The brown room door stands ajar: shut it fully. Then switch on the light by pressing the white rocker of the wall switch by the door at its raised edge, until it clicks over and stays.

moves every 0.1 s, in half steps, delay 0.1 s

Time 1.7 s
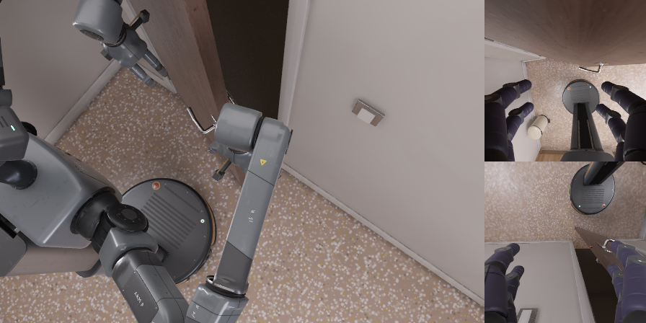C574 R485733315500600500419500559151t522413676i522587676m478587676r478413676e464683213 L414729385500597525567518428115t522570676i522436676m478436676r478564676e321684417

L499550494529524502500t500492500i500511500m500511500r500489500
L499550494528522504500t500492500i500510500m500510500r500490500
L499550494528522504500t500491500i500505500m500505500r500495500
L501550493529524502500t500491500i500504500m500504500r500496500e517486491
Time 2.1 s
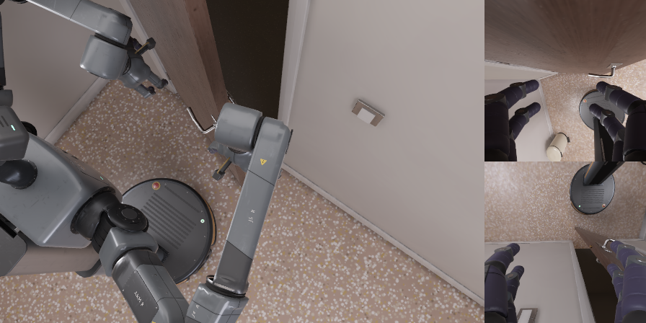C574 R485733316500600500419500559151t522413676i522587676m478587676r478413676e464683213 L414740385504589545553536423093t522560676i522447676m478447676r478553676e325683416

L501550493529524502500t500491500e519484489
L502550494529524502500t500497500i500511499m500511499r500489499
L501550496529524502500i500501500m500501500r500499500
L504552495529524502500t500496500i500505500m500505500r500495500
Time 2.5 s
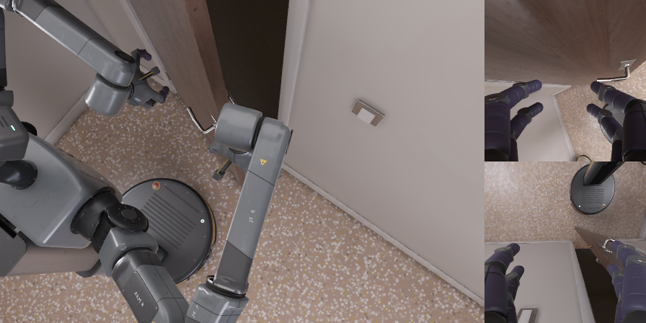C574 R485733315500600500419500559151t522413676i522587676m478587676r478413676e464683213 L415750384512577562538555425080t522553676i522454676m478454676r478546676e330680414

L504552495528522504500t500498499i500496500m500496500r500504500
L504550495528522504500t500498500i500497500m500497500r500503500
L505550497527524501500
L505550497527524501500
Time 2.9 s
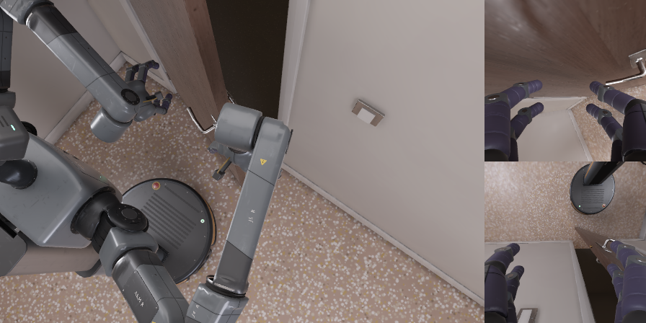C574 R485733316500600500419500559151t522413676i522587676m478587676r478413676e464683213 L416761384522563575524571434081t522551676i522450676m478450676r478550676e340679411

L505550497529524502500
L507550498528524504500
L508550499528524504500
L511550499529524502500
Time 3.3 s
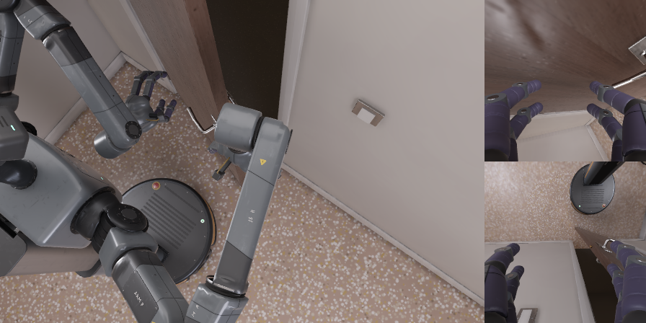C574 R485733316500600500419500559151t522413676i522587676m478587676r478413676e464683213 L418772384535546581511584447081t522550676i522450676m478450676r478550676e353678405

L513550500529524502500
L512550502528522504500
L512550502528522504500
L513548503528524504500
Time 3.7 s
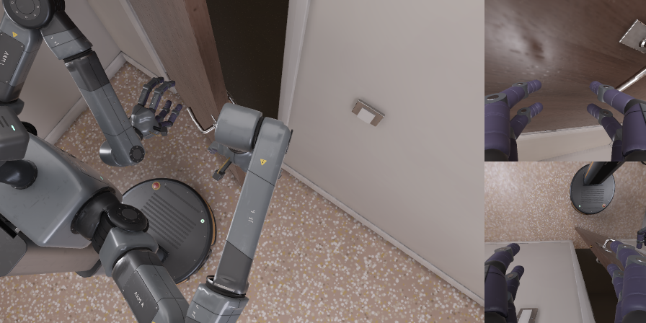C574 R485733315500600500419500559151t522413676i522587676m478587676r478413676e464683213 L422783384549529582502594466081t522550676i522450676m478450676r478550676e370682395

L515548504526524503500
L515548504526524503500
L516544505526522503500
L513532506520516503500
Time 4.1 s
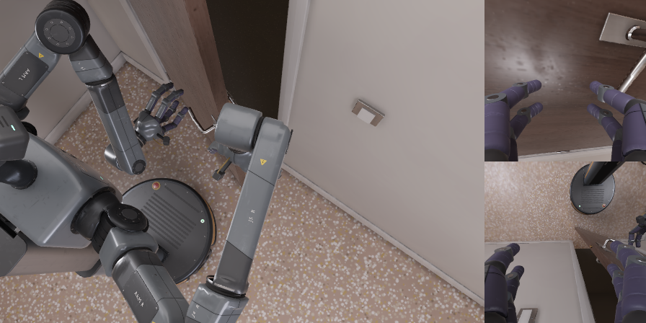C574 R485733315500600500419500559151t522413676i522587676m478587676r478413676e464683213 L426792385563513577496599487081t522550676i522450676m478450676r478550676e384689383

L509522502513510503500
L503510500507506501500
hold
L499500502
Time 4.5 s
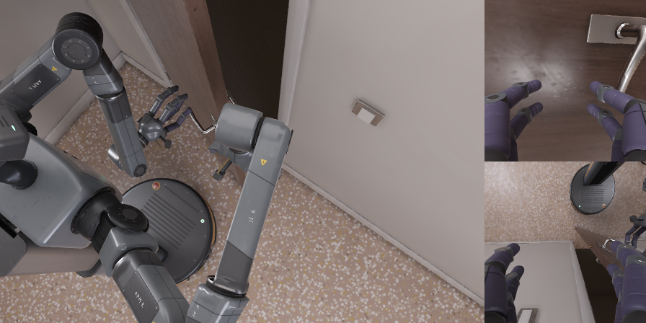C574 R485733315500600500419500559151t522413676i522587676m478587676r478413676e464683213 L427795385567508574494600494081t522550676i522450676m478450676r478550676e388692379

hold
hold
L502500501
L512500507
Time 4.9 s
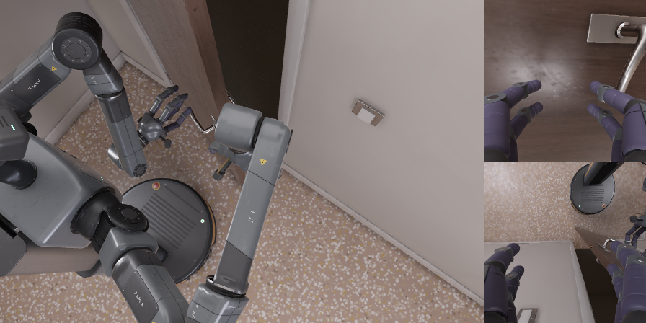C574 R485733316500600500419500559151t522413676i522587676m478587676r478413676e464683213 L428795385567508574494600494081t522550676i522450676m478450676r478550676e388692379

L524502514
L534504522
L537508524
L537514524499498502500e496510512
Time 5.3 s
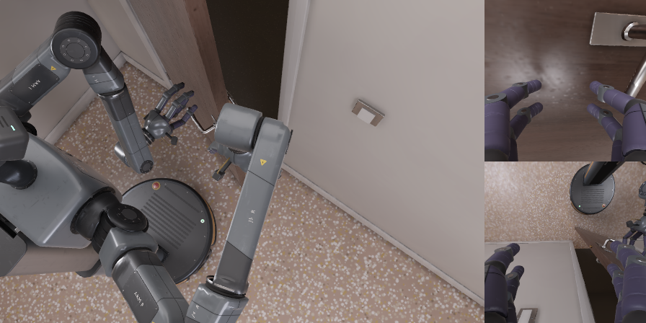C574 R485733315500600500419500559151t522413676i522587676m478587676r478413676e464683213 L434796389566508574494600494081t522550676i522450676m478450676r478550676e388691380

L538522523497494500500e494528531
L546528529497492500500e492540539
L551532535499488502500e498542529
L559534542499484502500
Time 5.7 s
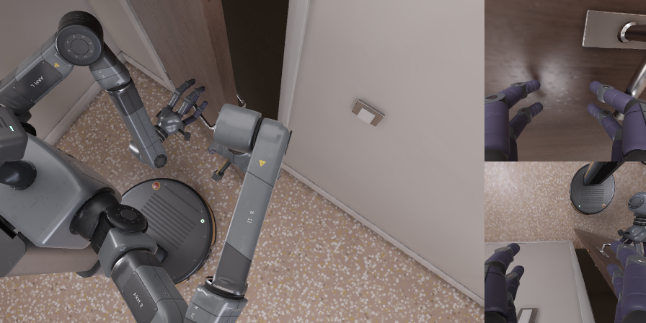C574 R485733315500600500419500559151t522413676i522587676m478587676r478413676e464683213 L443801395562508578495600493081t522548676i522448676m478450676r478550676e387699386

L565534544499482502500t500503500
L567534548499482502500e500558523
L566538549499482502500t500507499e497566526
L565538554500482500500t500508499e505562509
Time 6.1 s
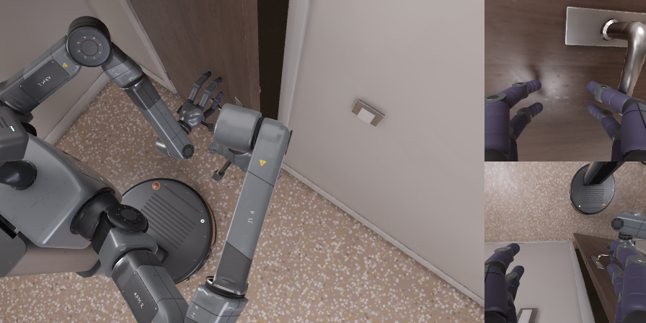C574 R485733315500600500419500559151t522413676i522587676m478587676r478413676e464683213 L457808407549509586496600492077t522545676i522449676m478450676r478550676e387710390

L565534554502484501500t500510499e512562497
L560526550502484501500t500511500e502564507
L555520546500484500500t500511500e497558508
L544512538498488499500t501511500e502542501
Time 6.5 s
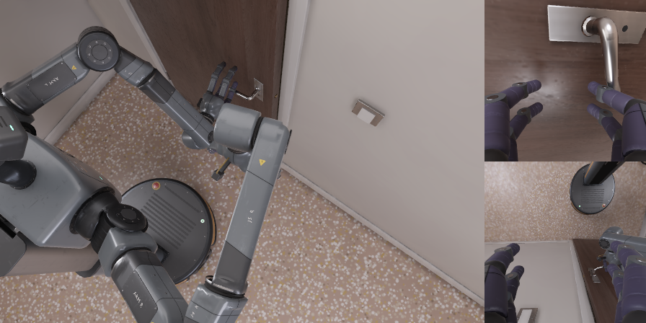C574 R485733315500600500419500559151t522413676i522587676m478587676r478413676e464683213 L469812419537509592496600492080t522548676i522449676m478450676r478550676e388722391

L535506530500490500500t501510500
L527504521500494500500t501507500
L525502520500496497500
L527504521501494496500
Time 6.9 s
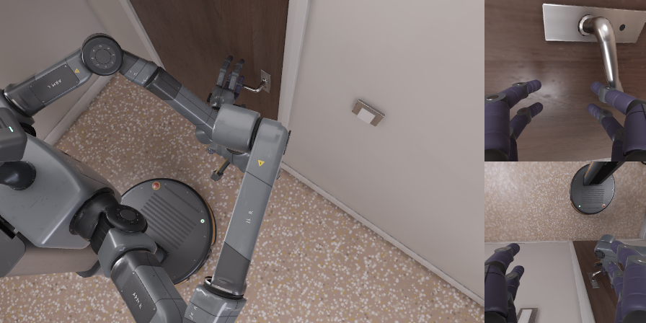C574 R484733315500600500419500559151t522413676i522587676m478587676r478413676e464683213 L473812424532510594496599491084t522552675i522449676m478450676r478550676e388726391

L525508517t501504501
L522506515502496497500
L520504513
L522504517t501502500
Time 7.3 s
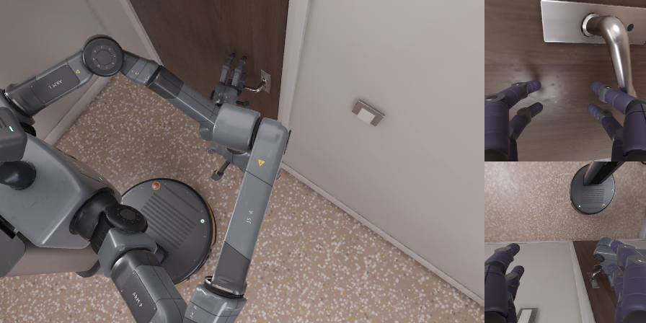C574 R484733315500600500419500559151t522413676i522587676m478587676r478413676e464683213 L474813426531510595496599490084t522554676i522450675m478450676r478550676e389727390

L524504519t500499500i500503501m500504500r500496500
L525506517t500494499i500508500m500509499r500491499
Lt500490499i500512500m500513499r500487499
Lt500493500i500508501m500506500r500494500
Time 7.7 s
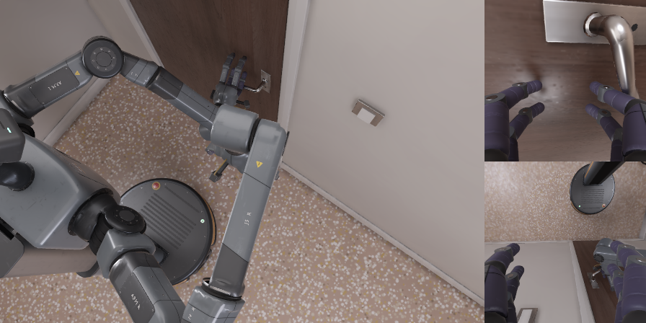C574 R484733315500600500419500559151t522413676i522587676m478587676r478413676e464683213 L475812426532509594497600492075t522546675i522452674m478457675r478543675e389727390

Lt500499500i500504501m500499500r500501500
Lt501504501i500502502m500495501r500505501
Rt500504500i500496500m500496500r500504500 L520506513t501506501i500501502m500494501r500506501
R521508509505504504500t500512500i500488500m500488500r500512500 L517496508t501513502i500491504m500487502r500513502
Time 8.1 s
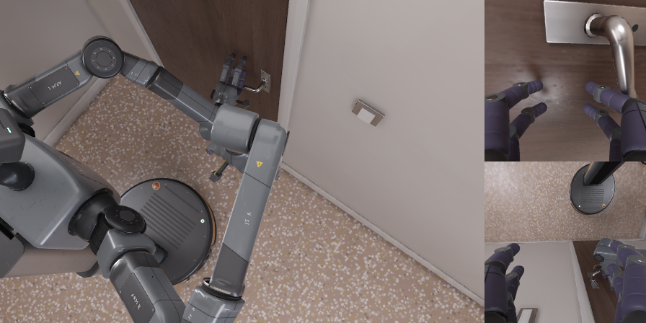C574 R484733315500600500419500559151t522413676i522586676m478586676r478414676e464683213 L475812426532509594497600492071t522544676i522453674m478456676r478544676e389727390

R531512512512508507500 L513484503t500530503i500476505m500472503r500528503
R544514512520514511500t500509500i500489500m500489500r500511500 L514468501t500538501i500465503m500467501r500533501
R553518511526518513500t500506500i500489500m500489500r500511500 L515450504t500534498i500453500m500468498r500532498
R554518512530520514500t500505500i500489500m500489500r500511500 L514438508t501526495i500449495
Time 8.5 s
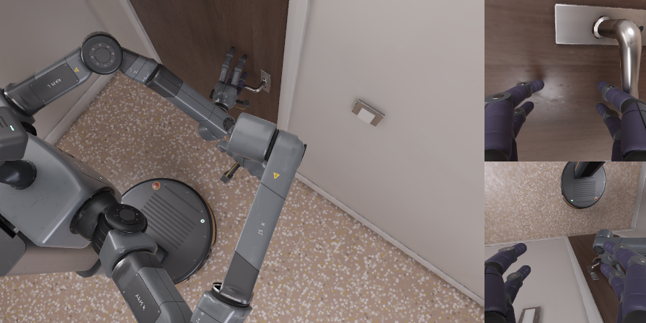C574 R492735317494599515426486565126t522427676i522572676m478572676r478428676e464690209 L475806425532508594496600493109t521575680i522446680m478422678r478578678e388722390

R556520516530520514500t500506500i500489500m500489500r500511500 L508436506t501521493i500450489
R556520519530520514500t500507500i500489500m500489500r500511500 L491446483t502519492i500467487
R555520518528520512500t500508500i500491500m500491500r500509500 L467458448t501516492i500496498
R548516513528520512500t500508500i500496500m500496500r500504500 L448468423i500510504
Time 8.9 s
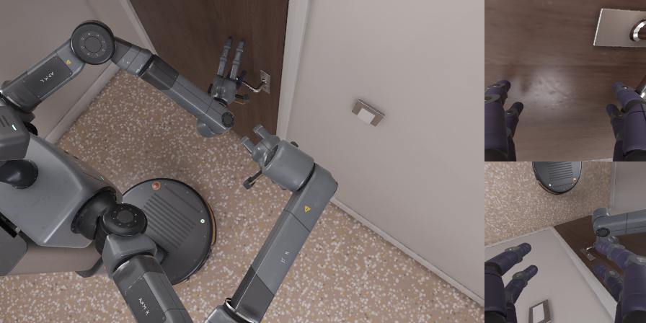C574 R504739322487592538439463570104t522435676i522558676m478558676r478442676e462695204 L473794422530509595497600492151t523592674i522396669m478413676r478587676e386711392

R545514508530520514500t500508500i500497500m500497500r500503500 L440480412t500508495i500515506e497478498
R547516509530520514500t500499500i500496500m500496500r500504500 L440492412t500504497i500511504e502490494
R550518514530522514500t500507500i500482499m500482499r500518499 L444498422t500491505e509498489
R551518520530522514500t500504500i500499500m500499500r500501500 L458502441t500489506i500502501
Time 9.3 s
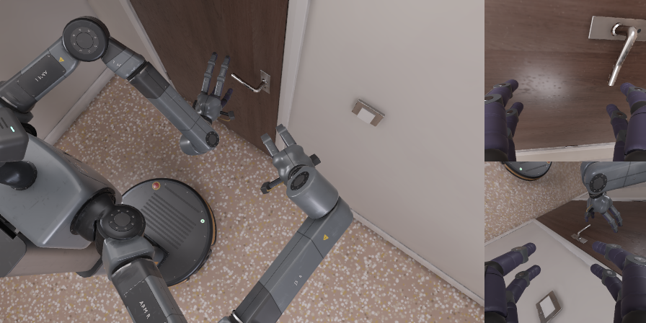C574 R514742325485579559455441567093t522440676i522552676m478552676r478448676e460700201 L460791403530509595497600491151t523598671i522412676m478413676r478587676e386707391

R551518520528520512500t500511499i500492499m500491499r500508499 L473502460t499490505
R548518517528520512500t500500499i500509500m500509500r500491500 L485500478
R546516516531520512500
R546516516531522512500t500496500 Lt500499500
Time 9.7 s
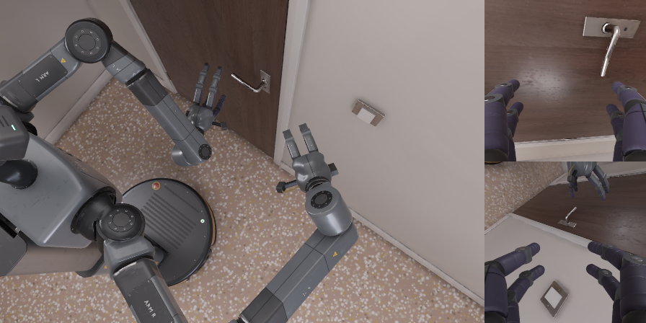C574 R525746330488562577472423557087t522446675i522552676m478552676r478448676e461705200 L456791398530509595497600491151t522588676i522412676m478413676r478587676e387708390

R548516517530522514500
R548516520530520514500 L499500502
R545516520530520514500
R545516520530522514500
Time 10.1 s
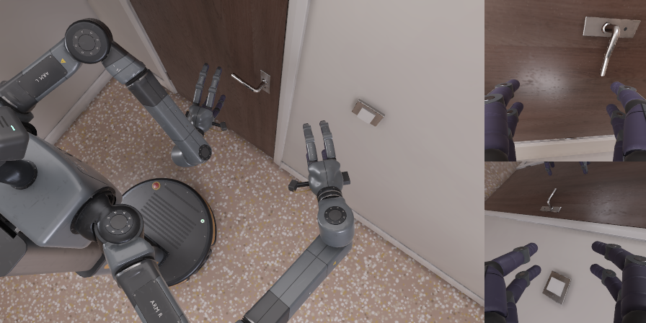C574 R536749334495542591489410541092t522444676i522555676m478555676r478445676e463712200 L456791398530509595497600491151t522587676i522412676m478413676r478587676e387708390

R545514520530522514500
R545514520530522514500
R544514522530522514500
R544516522530522514500
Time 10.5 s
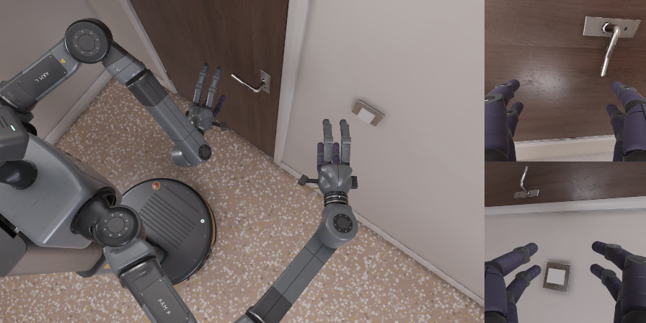C574 R547751338507521598504402521092t522444676i522555676m478555676r478445676e466720201 L456791398530509595497600491151t522587676i522412676m478413676r478587676e387708390

R544516525530520514500
R545514523528520512500e516548515
R541512522528522512500
R532508518524518509500
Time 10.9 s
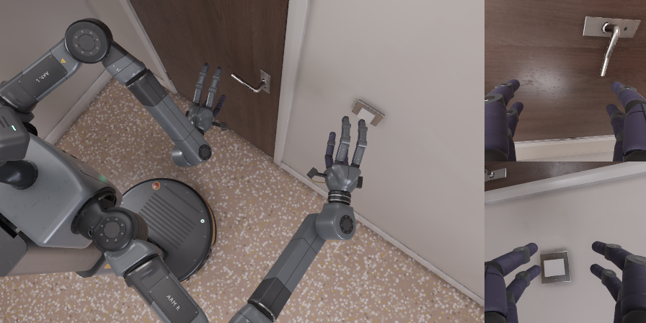C574 R558754343520501598516401497092t522444676i522555676m478555676r478445676e470729204 L456791398530509595497600491151t522587676i522412676m478413676r478587676e387708390

R520504513516512505500
R511502506508508503500
hold
hold
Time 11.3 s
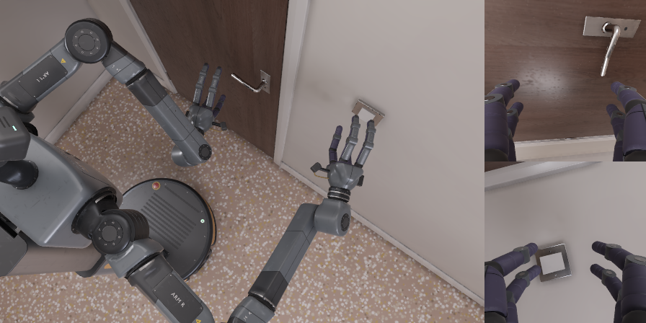C574 R561755345526494596519402489092t522444676i522555676m478555676r478445676e471732206 L456791398530509595497600491151t522587676i522412676m478413676r478587676e387708390

hold
hold
R499496502
hold
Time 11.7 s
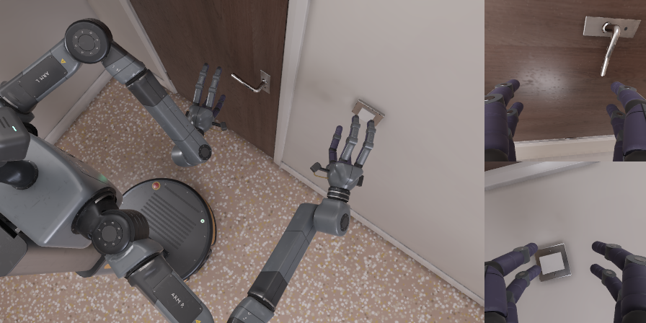C574 R561755345526494596518402489092t522444676i522555676m478555676r478445676e471732206 L456791398530509595497600491151t522587676i522412676m478413676r478587676e387708390

R497498500
hold
hold
hold
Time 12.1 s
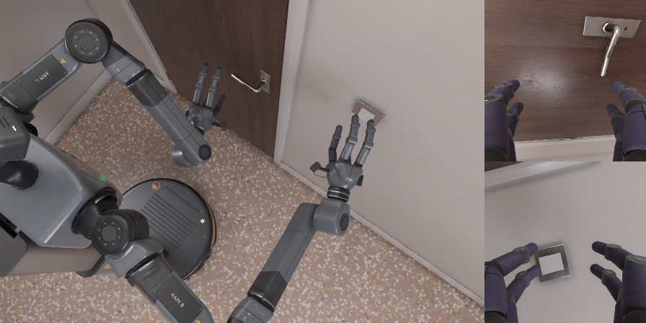C574 R561755345526494596518402489092t522444676i522555676m478555676r478445676e471732205 L456791398530509595497600491151t522587676i522412676m478413676r478587676e387708390

R510500513
R521502525
R525502530
R523502529
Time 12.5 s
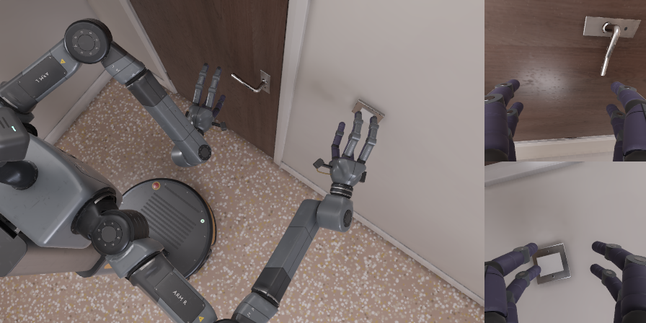C574 R564755349526494596518402489092t522444676i522555676m478555676r478445676e475731210 L456791398530509595497600491151t522587676i522412676m478413676r478587676e387708390

R518500522
R512498517
R509498515
R509498515
